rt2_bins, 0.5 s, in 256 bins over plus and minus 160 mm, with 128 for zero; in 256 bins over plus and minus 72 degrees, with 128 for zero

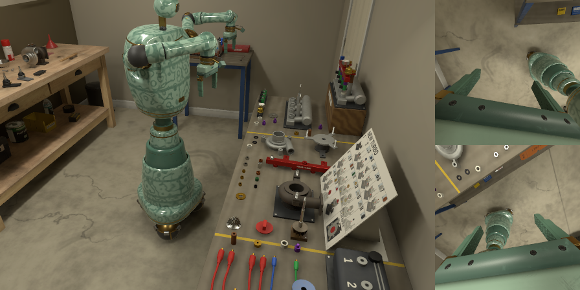R 465 -242 312, 0 0 -100, 0 -100 0, 110. L 166 580 275, 0 0 -100, 0 -100 0, 110. Base. Camera 1179 -1472 851, -41 76 -50, 88 48 0

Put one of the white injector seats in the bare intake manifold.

0 128 128 128 128 128 128 0 128 128 128 128 128 128 0 180 108 136
